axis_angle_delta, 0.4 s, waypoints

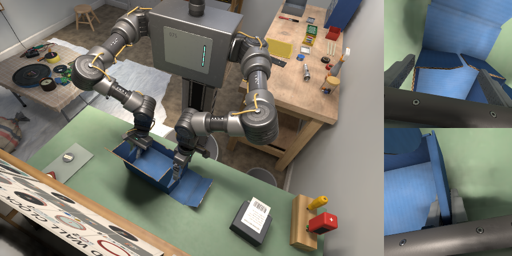R 487 -91 25, 42 -8 -90, -13 -99 3, 11. L 482 147 70, 19 -2 -98, 98 -10 19, 107. Base. Camera 879 313 922, -58 -20 -79, -39 92 5

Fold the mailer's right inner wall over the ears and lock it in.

right position: 0.5 -0.6 -1.7; rotation: -0.32 -0.95 -0.02 4.6; gripper: 0.5
left position: 0.2 -0.1 -0.3; rotation: 0.08 1.00 -0.01 0.8
base: 0.0 0.0 0.0
